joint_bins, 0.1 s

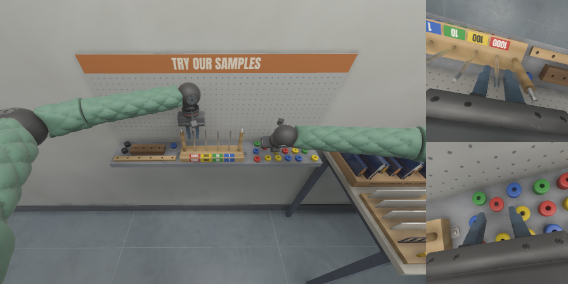R joints 79 59 -104 119 -143 61 79, 747 -279 50, 57 0 -82, -1 -100 0, 42. L joints 77 37 -86 107 79 -89 69, 736 82 128, 0 0 -100, 0 100 0, 26. Torso joints 750. Base. Head 0 44. Camera 147 -3 663, 72 -1 -70, -1 -100 0

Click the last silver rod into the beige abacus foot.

128 128 128 128 128 128 128 98 128 128 128 128 128 128 128 60 128 128 128 128 128 128
